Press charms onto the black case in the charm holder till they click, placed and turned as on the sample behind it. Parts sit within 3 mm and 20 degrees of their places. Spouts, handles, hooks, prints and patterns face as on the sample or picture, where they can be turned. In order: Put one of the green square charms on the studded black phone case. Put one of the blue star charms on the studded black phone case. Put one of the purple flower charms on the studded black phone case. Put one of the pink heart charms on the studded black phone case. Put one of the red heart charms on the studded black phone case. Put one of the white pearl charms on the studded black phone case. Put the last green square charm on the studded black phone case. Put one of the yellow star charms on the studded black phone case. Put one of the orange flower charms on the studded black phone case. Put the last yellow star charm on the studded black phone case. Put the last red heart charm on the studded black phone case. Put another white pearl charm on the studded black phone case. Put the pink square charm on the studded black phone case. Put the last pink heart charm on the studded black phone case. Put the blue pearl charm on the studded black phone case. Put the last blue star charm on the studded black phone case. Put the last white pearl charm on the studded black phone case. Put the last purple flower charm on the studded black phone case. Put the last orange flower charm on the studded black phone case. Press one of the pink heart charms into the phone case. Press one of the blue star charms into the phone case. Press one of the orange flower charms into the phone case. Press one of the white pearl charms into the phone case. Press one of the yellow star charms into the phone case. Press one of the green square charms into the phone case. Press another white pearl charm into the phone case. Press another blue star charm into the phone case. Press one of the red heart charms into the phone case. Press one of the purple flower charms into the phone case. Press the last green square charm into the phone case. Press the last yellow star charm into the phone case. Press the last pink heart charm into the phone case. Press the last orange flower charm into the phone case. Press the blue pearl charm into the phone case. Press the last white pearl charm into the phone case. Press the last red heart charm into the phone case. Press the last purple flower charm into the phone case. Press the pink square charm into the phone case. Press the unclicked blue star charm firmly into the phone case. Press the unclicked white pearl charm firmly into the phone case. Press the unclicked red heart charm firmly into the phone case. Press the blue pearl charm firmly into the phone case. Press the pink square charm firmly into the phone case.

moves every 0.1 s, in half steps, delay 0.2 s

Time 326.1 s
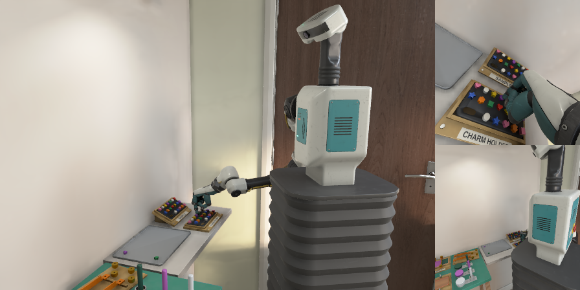C511 R479644605479598499409481538000t521544580i517550625m506544575r490540566l478539559e592595601

R505504513i500499500
R503506505
R500508500i500499500
R501512497i500499500
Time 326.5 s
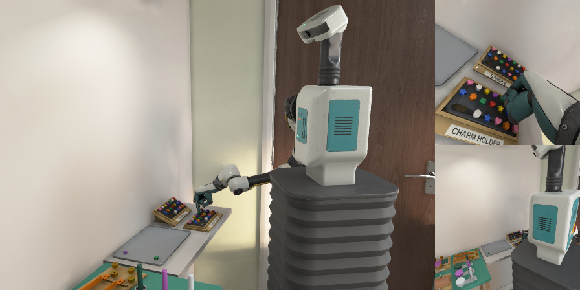C511 R480644608479598499409481538000t521544580i517547624m506544575r490540566l478539559e592592605

R501518502i500501500
R505526504i500501500
R505532506
R505534506i500501500
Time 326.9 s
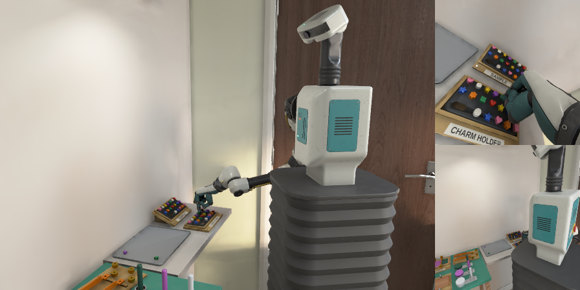C511 R480646609478598499409480538000t521544580i517546624m506544575r490540566l478539559e592593604

R505530504
R505522502
R504512500
R503500496i499502501
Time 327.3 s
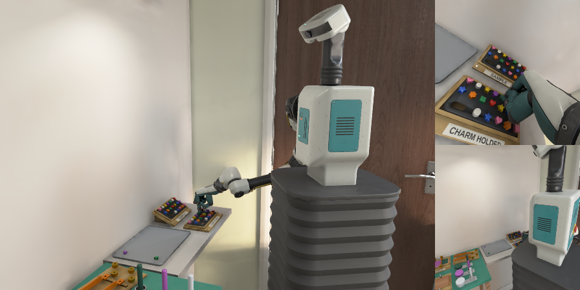C511 R480646609477597499410479537000t521544580i518545623m506544575r490540566l478539559e592593604

R502492495i499503501
R503486494i499505502
R513484491
R526486489i500502501
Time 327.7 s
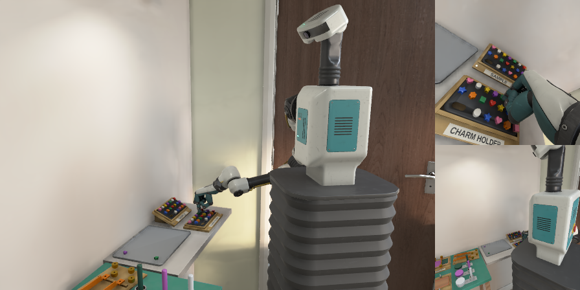C511 R480646609479598499409481538000t521544580i517546624m506544575r490540566l478539559e592593604

R529492487i500499500
R526498489
R516504492
R509508495
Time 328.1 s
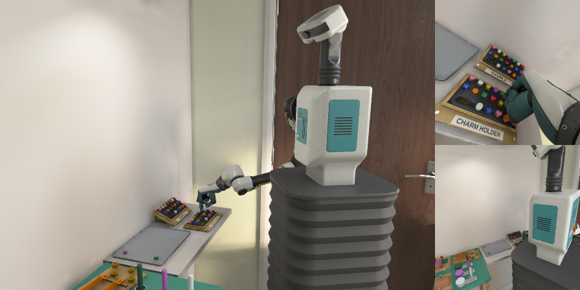C511 R485644607479598499409481538000t521544580i517549625m506544575r490540566l478539559e596591606

R502510499
R500512500
R500516500
R504526503i500500501
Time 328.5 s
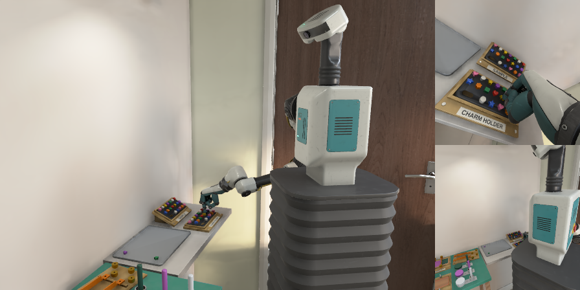C511 R487645606479598499409481538000t521544580i517548625m506544575r490540566l478539559e599590605

R505530504
R505532504
R503528505i500502501
R504522503
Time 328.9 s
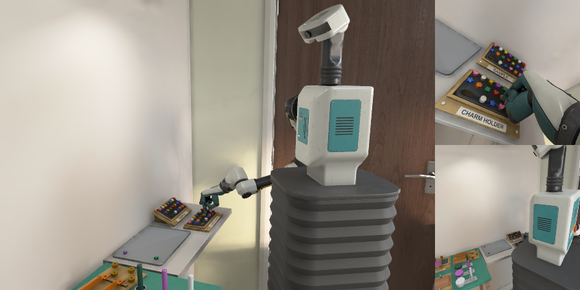C511 R487646606477597499410479537000t521544580i517546624m506544575r490540566l478539559e599591605

R503512501
R501502497i499503501
R500494496i499503501
R503488494
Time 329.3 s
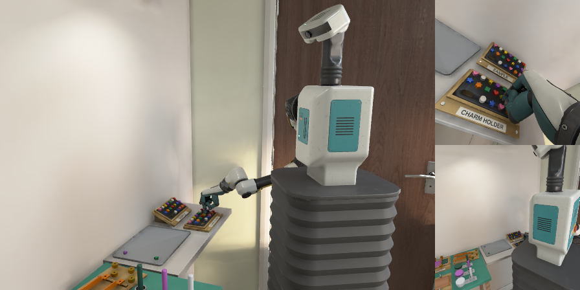C511 R487646607478597499410479537000t521544580i518547624m506544575r490540566l478539559e598591605

R513484491
R523486488i500499500
R527492488
R524498490
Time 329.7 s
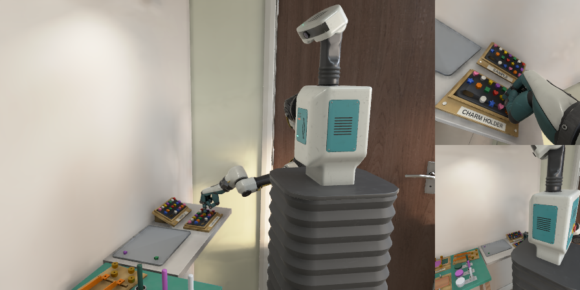C511 R488644606479598499409481538000t521544580i517549625m506544575r490540566l478539559e600590606

R516504492
R506506495
R501504497
hold
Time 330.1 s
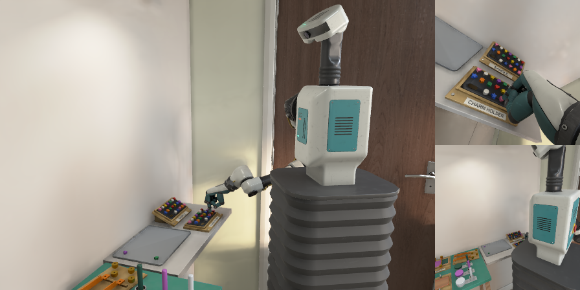C511 R493644604479598499409481538000t521544580i517548625m506544575r490540566l478539559e604588606

hold
R499504498
R500510500
R501518502
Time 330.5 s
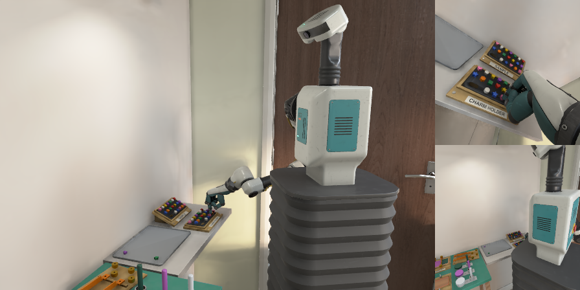C511 R494645604479598499409481538000t521544580i517548625m506544575r490540566l478539559e604588606

R502526504
R505530504
R505534506
R505528504
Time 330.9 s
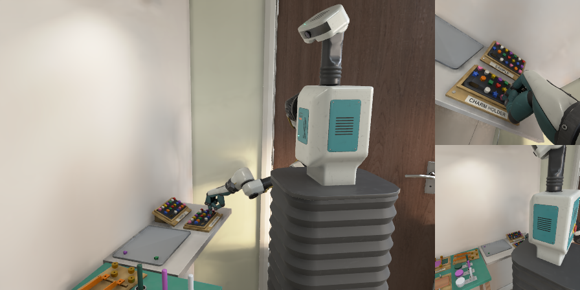C511 R493646604477597499410479537000t521544580i518546624m506544575r490540566l478539559e604588605

R505522504
R503512501
R502502499i499503501
R501494497
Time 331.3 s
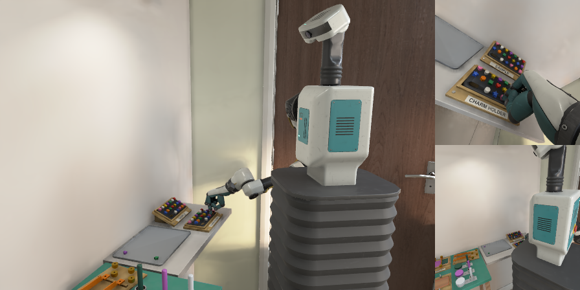C511 R493646604477597499410479537000t521544580i518546624m506544575r490540566l478539559e604588605

R502490499i499503501
R505486509
R507486517i500499500
R507490521
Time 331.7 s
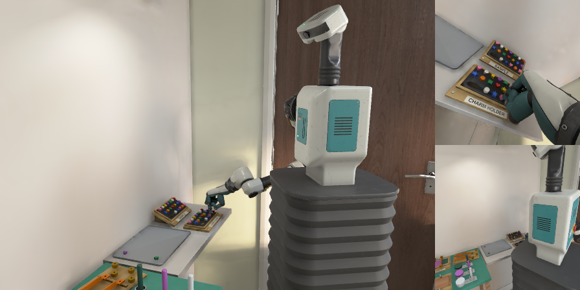C511 R494645605479598499409481538000t521544580i517549625m506544575r490540566l478539559e604587608

R506498520
R504504512
R502508504
R500508500
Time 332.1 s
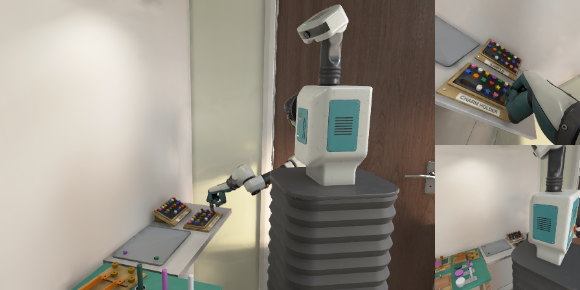C511 R495644609479598499409481538000t521544580i517548624m506544575r490540566l478539559e604582613

R498510501
R500516500
R504524503
R505530504
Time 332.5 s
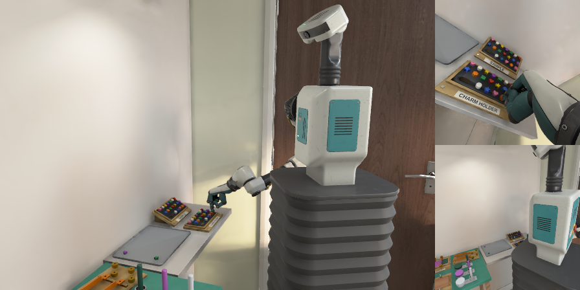C511 R495646610478598499409480538000t521544580i517546624m506544575r490540566l478539559e604582613

R504532507
R505528504
R504522503i499503501
R503512501
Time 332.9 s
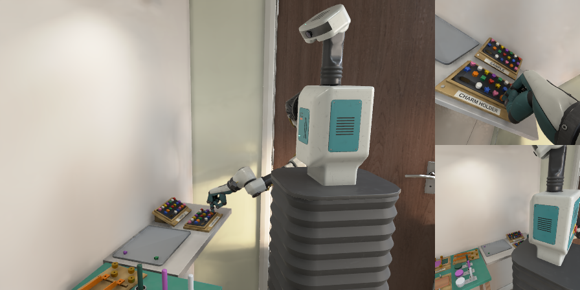C511 R495646610477597499409479537000t521544580i518545624m506544575r490540566l478539559e604582612

R502502499i499504501
R499494498501502497500i499505501
R496488497i499504501
R487486500i500501501
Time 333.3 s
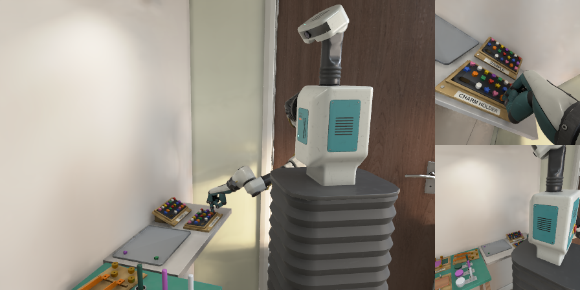C511 R495646610478598499409480538000t521544580i517547624m506544575r490540566l478539559e604582613

R475486504i500497499
R470492507
R470498507i500499500
R480504504i500499500
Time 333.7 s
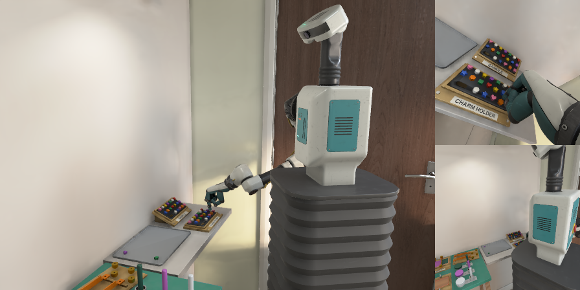C511 R492644611479598499410481538000t521544580i517548624m506544575r490540566l478539559e602582614

R491506500
R497508499i500500501
R500512500
R501516502
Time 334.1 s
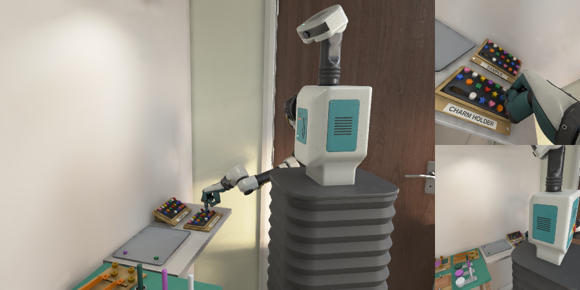C511 R489645612479598499410481538000t521544580i517547624m506544575r490540566l478539559e599585612

R504524503
R505530504
R505532506
R505528506
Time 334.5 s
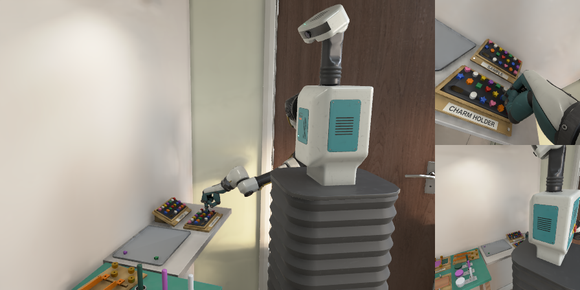C511 R489646612477597500410479537000t521544580i518545624m506544575r490540566l478539559e599586611

R505522504
R504512503
R502502499
R501496497i499504501
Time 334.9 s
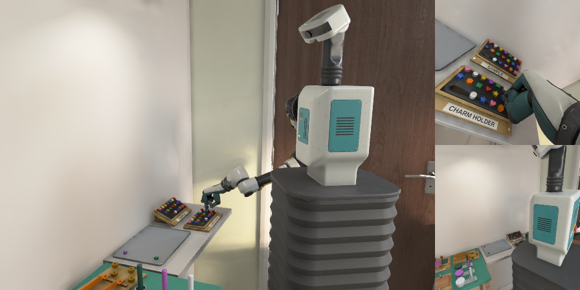C511 R489646612477597499410479537000t521544580i518545624m506544575r490540566l478539559e599586611

R496490497i499504501
R487486500
R475486504i499503501
R470492507i500502501
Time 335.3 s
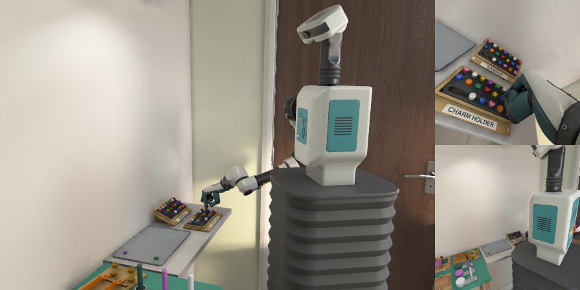C511 R488645612479598499410481538000t521544580i517546624m506544575r490540566l478539559e599585612

R470498507
R480502504
R492506502
R499508498
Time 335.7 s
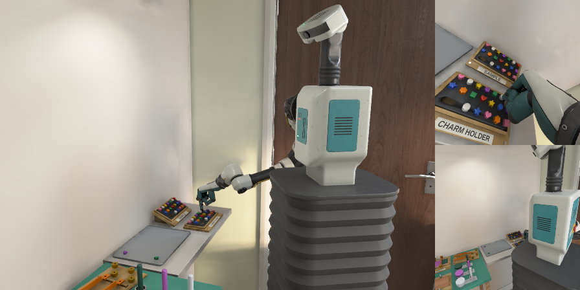C511 R482644614479598499410481538000t521544580i517548625m506544575r490540566l478539559e594587611

R502512499
R503518501
R505526504
R505532506
